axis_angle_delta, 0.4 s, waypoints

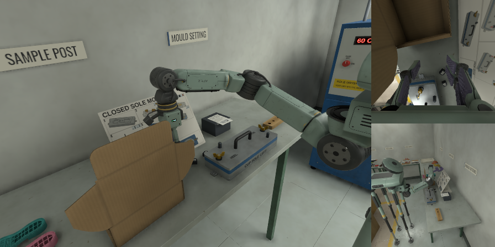R 635 340 151, -1 0 -100, 98 -17 -1, 60. Base. Camera 123 647 531, 73 -53 -44, -62 -78 -9

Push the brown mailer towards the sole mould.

position: -1.9 8.1 -1.1; rotation: 0.02 -0.03 1.00 20.5
base: 0.0 0.0 0.0
